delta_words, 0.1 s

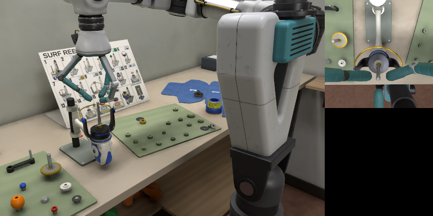R -168 300 704, -1 100 0, 96 1 27, 26, tips 0 -19 168, 17 10 167, -17 10 167. Camera 486, 0 39 92, 100 -1 0

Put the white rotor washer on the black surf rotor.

R up 12 tipaway 0 open 1t500500500i500500500m500500500
